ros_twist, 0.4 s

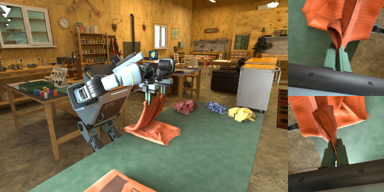R 510 -82 1038, -2 0 -100, 100 1 -2, 5. L 509 89 1040, -3 0 -100, -100 1 3, 5. Base. Camera 1082 -867 1374, -59 76 -29, 79 61 -2

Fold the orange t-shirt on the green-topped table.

right_twist: {linear: {x: 0.069, y: -0.002, z: -0.087}, angular: {x: 0.00, y: 0.27, z: -0.02}}
right_gripper: {position: 0.000}
left_twist: {linear: {x: 0.071, y: -0.002, z: -0.087}, angular: {x: 0.00, y: 0.27, z: 0.00}}
left_gripper: {position: 0.000}
cmd_vel: {linear: {x: 0.000, y: 0.000}, angular: {z: 0.000}}
